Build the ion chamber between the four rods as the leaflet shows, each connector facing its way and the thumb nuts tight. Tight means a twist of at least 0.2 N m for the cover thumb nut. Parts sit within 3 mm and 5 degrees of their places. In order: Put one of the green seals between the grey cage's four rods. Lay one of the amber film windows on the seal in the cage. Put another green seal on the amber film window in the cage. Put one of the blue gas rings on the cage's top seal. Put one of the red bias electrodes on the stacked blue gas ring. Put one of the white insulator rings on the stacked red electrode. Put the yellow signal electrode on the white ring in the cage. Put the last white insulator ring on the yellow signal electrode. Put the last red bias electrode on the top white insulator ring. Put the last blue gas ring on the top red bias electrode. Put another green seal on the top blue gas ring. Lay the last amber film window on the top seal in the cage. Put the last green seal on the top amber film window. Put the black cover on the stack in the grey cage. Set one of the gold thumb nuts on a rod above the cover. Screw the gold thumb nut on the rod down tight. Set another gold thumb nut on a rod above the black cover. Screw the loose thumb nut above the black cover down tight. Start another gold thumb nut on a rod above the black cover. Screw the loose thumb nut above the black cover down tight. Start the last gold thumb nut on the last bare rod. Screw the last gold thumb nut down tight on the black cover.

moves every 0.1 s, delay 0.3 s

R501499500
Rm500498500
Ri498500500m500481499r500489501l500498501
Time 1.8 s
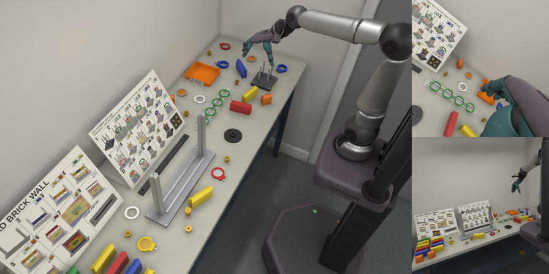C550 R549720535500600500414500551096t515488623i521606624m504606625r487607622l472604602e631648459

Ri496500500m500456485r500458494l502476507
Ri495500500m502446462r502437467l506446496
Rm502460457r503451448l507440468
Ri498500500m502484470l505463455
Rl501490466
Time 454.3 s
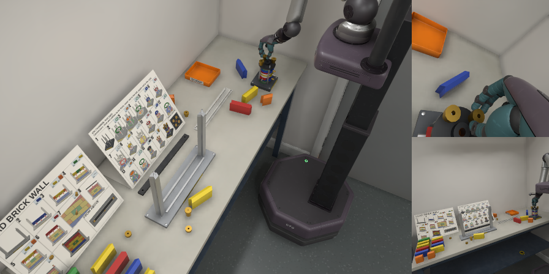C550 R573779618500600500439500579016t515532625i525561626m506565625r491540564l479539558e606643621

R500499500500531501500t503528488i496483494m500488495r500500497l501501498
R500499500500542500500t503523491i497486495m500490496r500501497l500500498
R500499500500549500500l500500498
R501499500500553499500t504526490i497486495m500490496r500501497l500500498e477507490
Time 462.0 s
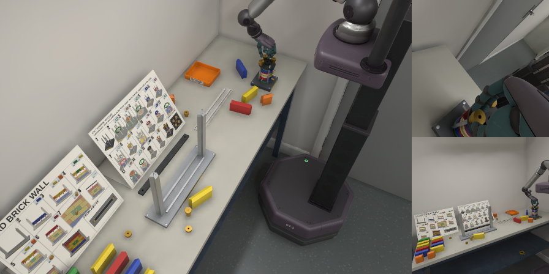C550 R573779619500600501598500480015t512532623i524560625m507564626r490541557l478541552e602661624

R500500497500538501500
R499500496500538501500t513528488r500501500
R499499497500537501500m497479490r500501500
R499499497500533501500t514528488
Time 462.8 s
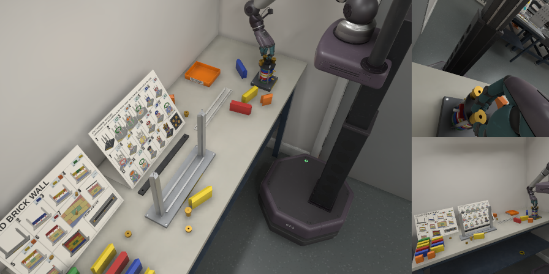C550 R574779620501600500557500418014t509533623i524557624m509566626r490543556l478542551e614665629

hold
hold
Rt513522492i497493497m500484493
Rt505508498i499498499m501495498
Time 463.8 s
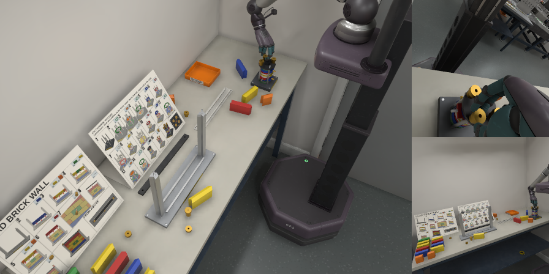C550 R574779619500600500547500412017t508532623i526559624m506568626r490543556l478542551e618666629

R501498499t503496500i498505500m500500499r500500503
R501487500t501497501m500501500r500500502l500500502
R498477499500497500500m500502500r500500502l500500502
R486473495500487500500i500499500r500500502
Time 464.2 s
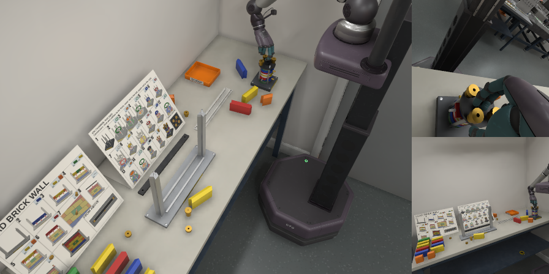C550 R573779619500600500547500412032t514524624i525571625m506571626r490541560l478540555e618666629

R472476491500475500500r500500502
R458484487500464500500r500500502l500500501
R449491485500458500500
R445497483500456500500
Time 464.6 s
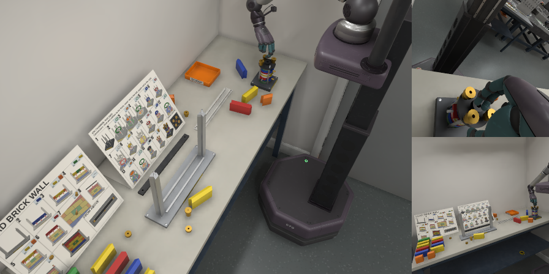C550 R572774619500600500550500413037t514521625i524573625m506572625r490541563l478539558e618662629

R445500483501455500500r500499501l501500501
R444501483501455500500
R444502482501455500500
R444503481501455500500
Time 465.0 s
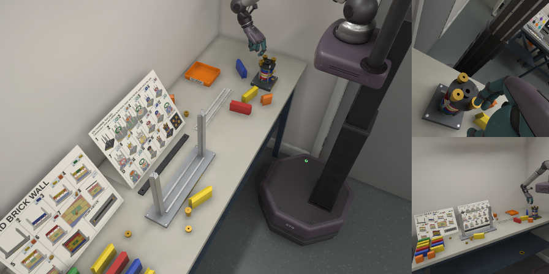C550 R558770615500600499580500440036t514521625i524572625m506572625r490541565l478539559e601662623

R445503480501454500500
R447503478501454500500
R448503475500454500500
R449503473500455500500
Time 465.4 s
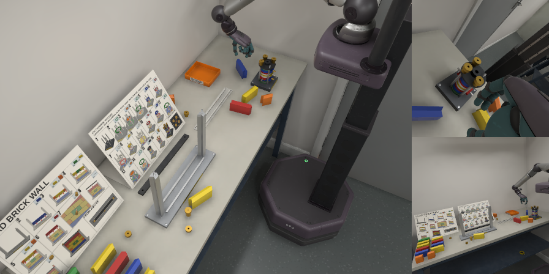C550 R540771610500600500599500485036t514521625i524572625m506572625r490540566l479539560e582666612

R450504470500455500500
R452504467501455500500
R454504465501455501500
R456504462500455501500
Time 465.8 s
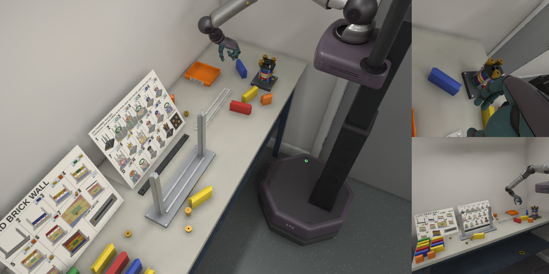C550 R523772604500600500594500533036t514521625i524572625m506572625r490540566l479539560e569669599

R458503460500454501500
R461503458500454501500
R463503456500454501500
R465504454500455501500
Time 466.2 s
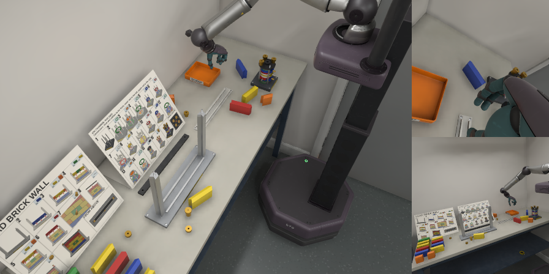C550 R508773593500600500568500573036t514521625i524572625m506572625r490540566l479539560e561670587

R467505452500455501500
R468507452500455500500
R469509452500455500500
R470513453500455500500
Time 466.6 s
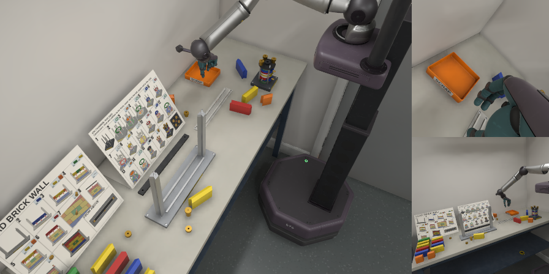C550 R496775580500600500525500597036t514521625i524572625m506572625r490540566l479539560e556669578

R472519454500454501500
R474526458500454501500
R477533463500455501500
R482539471500457501500
